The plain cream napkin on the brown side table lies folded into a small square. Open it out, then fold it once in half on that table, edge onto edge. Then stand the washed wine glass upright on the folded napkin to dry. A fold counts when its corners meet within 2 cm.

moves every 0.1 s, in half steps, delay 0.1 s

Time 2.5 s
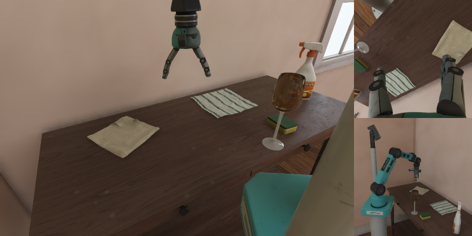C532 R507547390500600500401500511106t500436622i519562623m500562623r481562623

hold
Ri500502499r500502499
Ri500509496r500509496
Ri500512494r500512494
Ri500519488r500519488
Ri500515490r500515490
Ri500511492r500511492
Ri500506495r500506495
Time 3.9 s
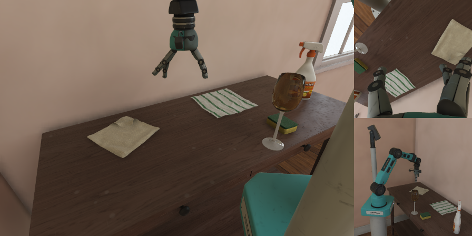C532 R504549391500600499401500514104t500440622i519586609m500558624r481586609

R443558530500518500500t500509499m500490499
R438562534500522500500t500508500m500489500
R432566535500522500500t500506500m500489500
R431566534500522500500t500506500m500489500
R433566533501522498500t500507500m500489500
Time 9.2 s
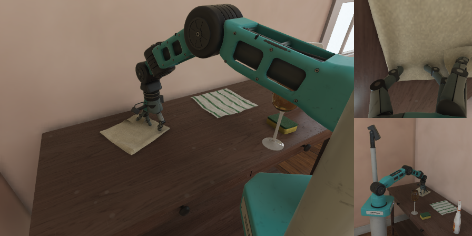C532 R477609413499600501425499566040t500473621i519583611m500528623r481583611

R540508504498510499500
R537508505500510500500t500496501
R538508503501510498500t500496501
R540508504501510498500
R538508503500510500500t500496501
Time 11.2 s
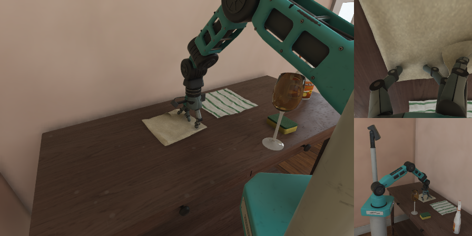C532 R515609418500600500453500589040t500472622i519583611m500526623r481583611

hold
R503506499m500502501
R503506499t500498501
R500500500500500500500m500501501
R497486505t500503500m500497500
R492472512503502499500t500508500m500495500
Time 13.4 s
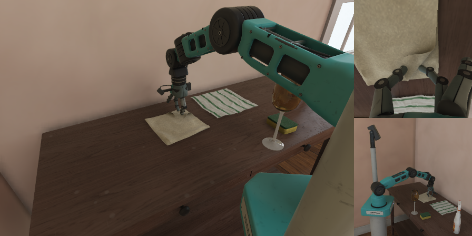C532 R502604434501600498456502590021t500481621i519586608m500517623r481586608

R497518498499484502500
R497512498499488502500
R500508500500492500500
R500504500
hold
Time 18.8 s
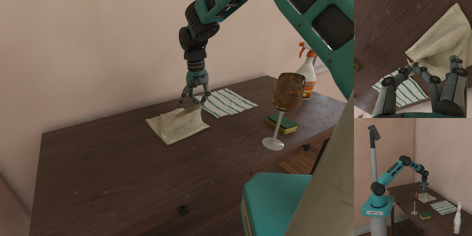C532 R521582411512599498402513513000t500492623i519573618m500506624r481572618

R532498461498464496500
R530502460498464496500
R529506462496464495500
R528510463496464495500
R529512462498464496500
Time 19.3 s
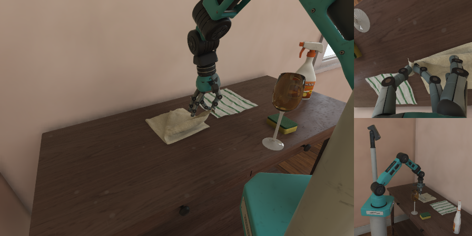C532 R530583400517599500404516478000t500492623i519573618m500506624r481572618

R529512462498464496500
R530516465496464495500
R530520465498464496500
R529524462498464496500
R529524462498464496500
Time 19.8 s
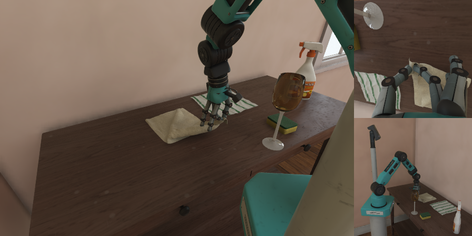C532 R538588389519598504418518446000t500492623i519573618m500506624r481572618

R526522467498468496500
R521518475498476496500
R511512486499486497500
hold
hold
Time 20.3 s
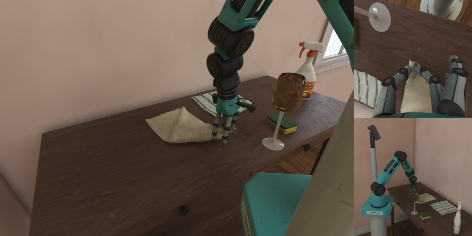C532 R543592383521597507433520428000t500492623i519573618m500506624r481572618

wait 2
R508514488500494500500
R515530476498486499500
R518542471498484499500
R521548471498486499500
R518546476500492500500
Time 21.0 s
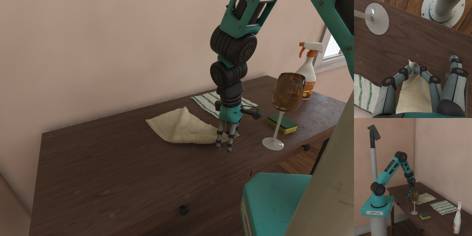C532 R546598379521597508439520423000t500492623i519573618m500506624r481572618

R511538483
R505520492
hold
hold
R500500500
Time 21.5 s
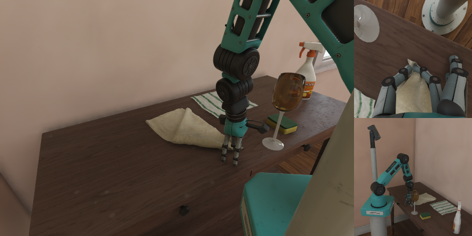C532 R549606375521597509442520421000t500492623i519573618m500506624r481572618

Rm500491496
Rt500503498i500504498m500496497r500504498
Rt500494499i500509494m500506499r500509494
Rt500489499i500511492m500512499r500511492
Rt500488500i500510492m500513500r500510492
Rm500509500
hold
Rt500498500
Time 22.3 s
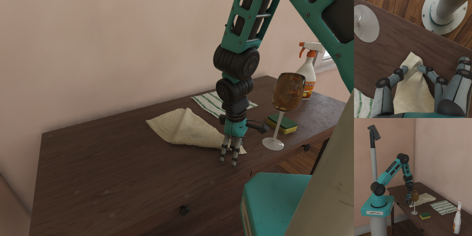C532 R549606375521597509442520421021t500482622i519585609m500517623r481585609

hold
hold
R497478501m500499500
R492456502
R485446512499510502500
R479448522501520503500
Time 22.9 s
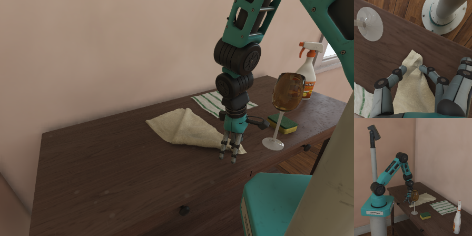C532 R548601375520597509442520421024t500480622i519586608m500518623r481586608

R476464530502528504500
R475484536504532505500
R476494537504534505500
R476496537504534505500
R478498538504534505500
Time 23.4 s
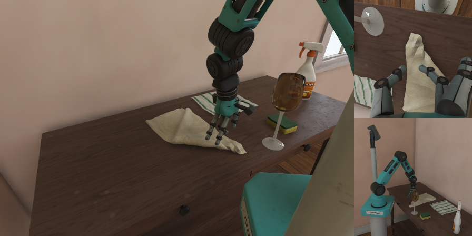C532 R542593383519598506422519440023t500480622i519586608m500518623r481586608

R478498538503534507500
R476498537505534508500
R476498537506534506500
R476498537504534505500
R476498537504534505500
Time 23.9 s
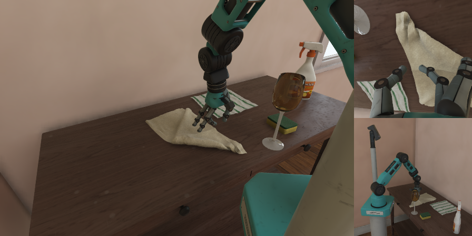C532 R535592394515599504406516469023t500480622i519586608m500518623r481586608

R476498537504536505500
R477498535503536507500
R479498536503534507500
R478500538504534505500
R478500538504534505500
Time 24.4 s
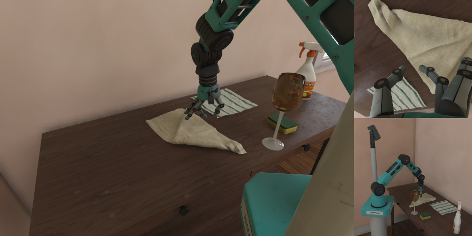C532 R529592404511599503401511503023t500480622i519586608m500518623r481586608

R480504535502534504500
R482506536502534504500
R482508536502534504500
R483508534501536503500
R485510535501536503500
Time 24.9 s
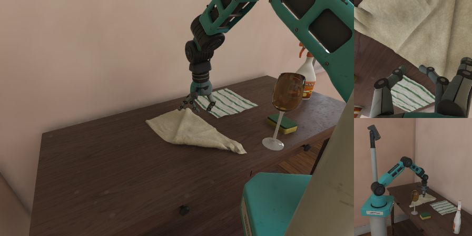C532 R523593414509600502407507536023t500480622i519586608m500518623r481586608

R485510535500534504500
R485510535500534504500
R485510535501534503500
R485512535501534503500
R485512535500536504500
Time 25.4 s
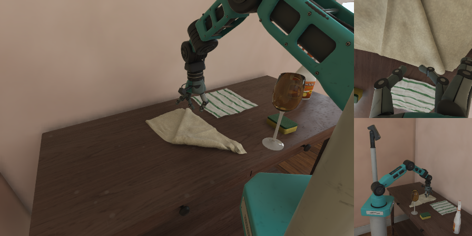C532 R518596424506600499424505565023t500480622i519586608m500518623r481586608

R485510535500536504500
R485510535501534503500
R483510534501534503500
R485510531499530502500
R490508527499526502500
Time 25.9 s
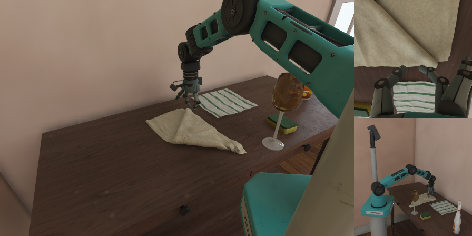C532 R514599434503600497450504587023t500480622i519586608m500518623r481586608

R491506521501520503500
R493504515501514503500
R496502507500508500500
R499502502
hold
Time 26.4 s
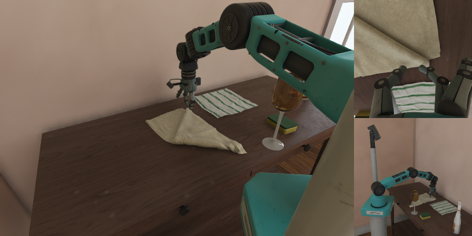C532 R512600439501600497466504594023t500480622i519586608m500518623r481586608

R500500500
R500502500
R502512501
R502524504
R504528505502502501500
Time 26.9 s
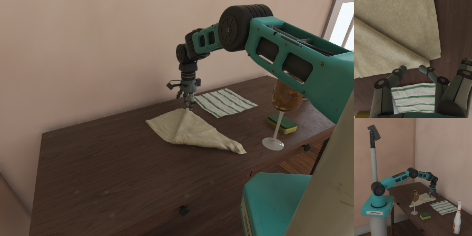C532 R512602439501600497466504594023t500480622i519586608m500518623r481586608

R505528503
R503526502
R502522501
R502512501
hold
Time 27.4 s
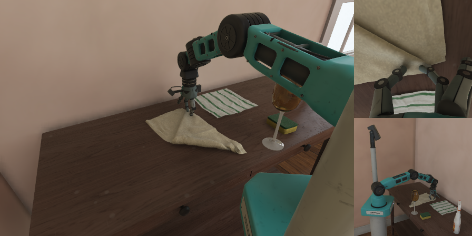C532 R512609440501600497467503594023t500480622i519586608m500518623r481586608

Rt500501500
Rm500501501
Rt500502500m500499501
Rt500506500m500496501
Rm500495500
Rt500506500m500495500
Rt500506500m500494500
Rt500506500m500495500
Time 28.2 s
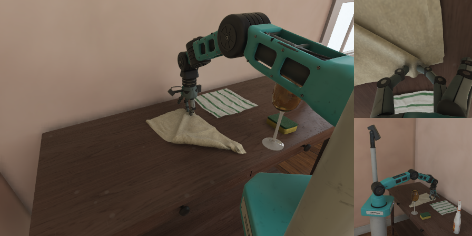C532 R513609440501600497467503594013t500485622i519586608m500513623r481586608

Rt500506500m500495500
Rt500506500m500494500
R500502500t500506500m500494500
Rt500507499m500494499
Rt500507499m500494499
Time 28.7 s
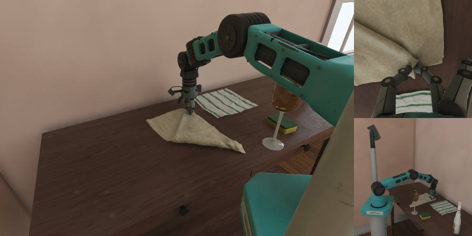C532 R513608440501600497467503594001t500491623i519586608m500507624r481586608

Rt500503499m500493499
Rt500506498i500499501m500492497r500499501
Rt500508496i500495504m500489495r500495504
hold
R500502500i500495504r500495504
Ri500495504r500495504
Ri500495504r500495504
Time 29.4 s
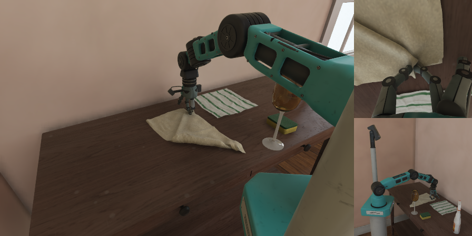C532 R513608440501600497467503594000t500492623i519582612m500506624r481582612

Ri500494504r500494504
R501498498
R503482492500498500500i500496502r500496502
R507466485
R509458482500498500500i500498501r500498501
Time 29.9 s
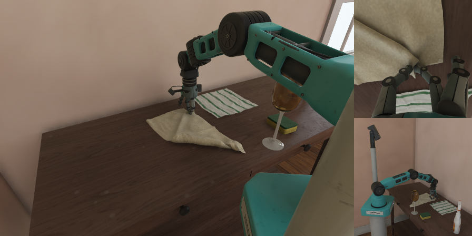C532 R513607439501600497466503594000t500492623i519574617m500506624r481574617

R509460482498498499500
R505476489
hold
R500500500
hold
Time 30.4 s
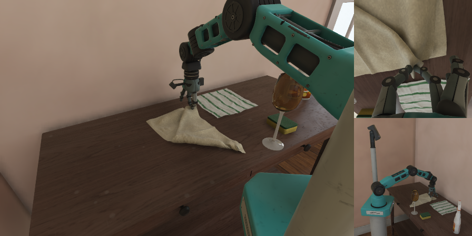C532 R514599436501600497465503594000t500492623i519573618m500506624r481573618

hold
R497512508
R495524516
R495530518500502500500
R495528518502502501500
R496524514
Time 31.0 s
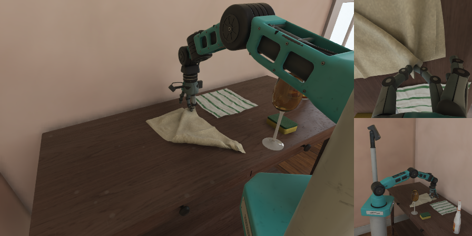C532 R514604439501600497466503594000t500492623i519573618m500506624r481573618

R497518512
R498510506
hold
hold
R500502500500502500500
Rt500506497i500501500m500492496r500501500
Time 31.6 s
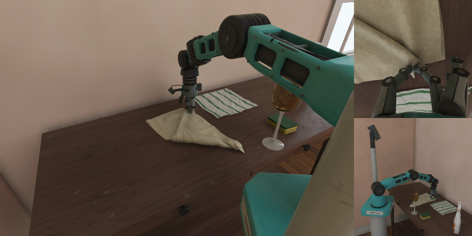C532 R513607441501600497466503594000t500492623i519573618m500506624r481573618

R500500500t500498499i500506496m500501498r500506496
Rt500489499i500511492m500511499r500510493
Rt500486499i500512491m500514499r500511492
Rm500513500
Rm500507500r500505496
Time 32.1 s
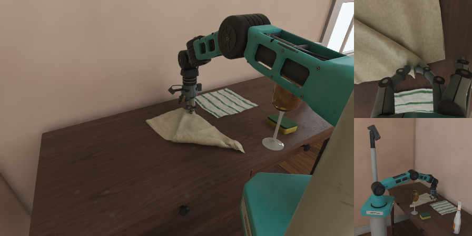C532 R513607441501600497467503594014t500485622i519582612m500514623r481581612

hold
hold
hold
hold
R503500502500498500500t500503500m500497500
R507502504500496500500t500505500m500495500
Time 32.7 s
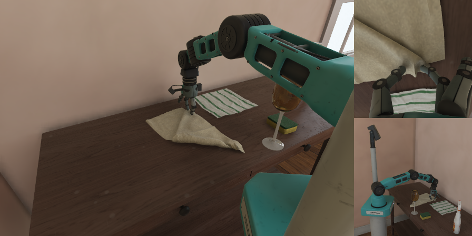C532 R513607441501600497466503594028t500478622i519586608m500520623r481586608

R507502504
Rt500504500m500495500
Rt500504500m500495500
Rt500504500m500495500
Rt500504500m500495500
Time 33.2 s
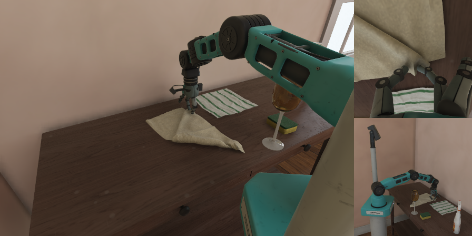C532 R514608442501600497465503594015t500484621i519586608m500513623r481586608

Rt500504500m500495500
Rt500504500m500495500
Rt500504500m500495500
Rt500504500m500495500
Rt500504500m500495500
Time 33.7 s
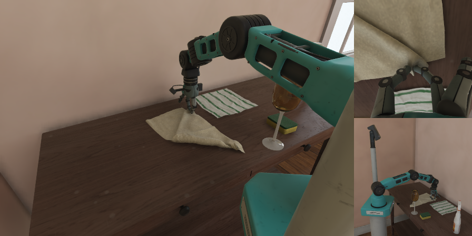C532 R514608442501600497465503594003t500489621i519586608m500507623r481586608

Rt500504500m500495500
Rt500505500m500494500
Rt500506500
Rt500505499m500496498
Rt500507497i500499501m500489495r500499501
Rt500508496i500495504m500487494r500496504
R501486491500498500500r500495504
R505468482i500495504r500495504
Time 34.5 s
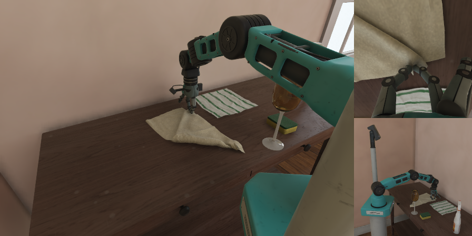C532 R514608442501600497465503594000t500491623i519585610m500505625r481585609

R506456475498498499500i500495504r500495504
R508454477498498499500i500495504r500495504
R505468484i500494504
R502488494r500498501
Rr500500499
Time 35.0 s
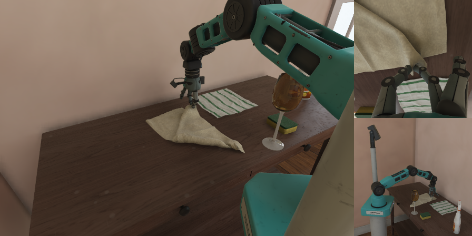C532 R515598436501600497463503593000t500491623i519577616m500505625r481578615

Ri500497502r500500499
R501500498i500498501r500497502
R508492488500498500500
R518480476500494500500r500496502
R528466461500492500500
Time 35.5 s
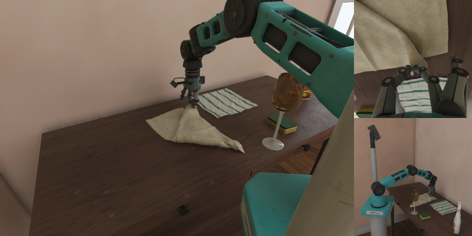C532 R516597435501600497463503593000t500491623i519573618m500505625r481575617

R535456446500492500500
R537452436500490500500
R533452426500490500500
R523454420500488500500
R512458415498488499500
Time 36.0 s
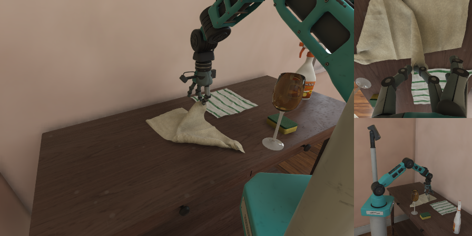C532 R525585419501600498455503589000t500491623i519573618m500505625r481572618

R505462411498488499500
R502466408498488499500
R496472407500490500500
R488482407500490500500
R482486405498488499500
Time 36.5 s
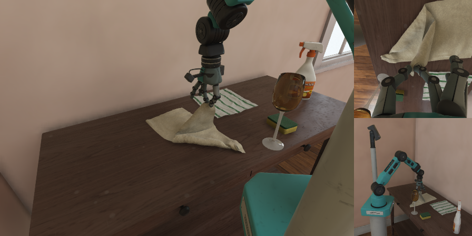C532 R526576394502600498445503584000t500491623i519573618m500505625r481572618

R481490404498488499500
R477496407500490500500
R468506408499490502500
R465512411499490502500
R464514412500488500500
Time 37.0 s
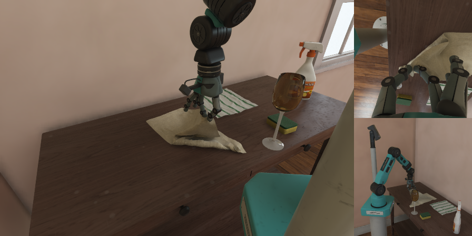C532 R520574368502600498436503577000t500491623i519573618m500505625r481572618

R460520415498488499500
R453528418498490499500
R449534424500490500500
R448538429499488502500
R445544434499488502500
